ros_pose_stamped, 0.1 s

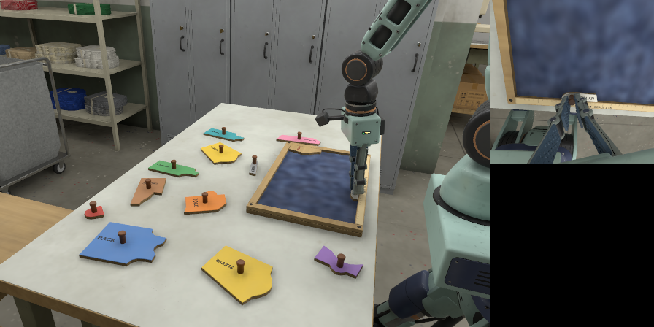R 247 -119 899, -11 -4 -99, 35 -93 0, 13. Base. Camera 249 699 1335, 29 -84 -45, -94 -34 2
pose: {position: {x: 0.2472, y: -0.1187, z: 0.8986}, orientation: {x: 0.982, y: 0.180, z: -0.059, w: 0.012}}
gripper: {position: 0.0128}
base: {forward: 0.0000, left: 0.0000, turn_left: 0.000}

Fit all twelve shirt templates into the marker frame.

pose: {position: {x: 0.2475, y: -0.1181, z: 0.8976}, orientation: {x: 0.982, y: 0.180, z: -0.059, w: 0.012}}
gripper: {position: 0.0320}
base: {forward: -0.0001, left: -0.0001, turn_left: 0.000}
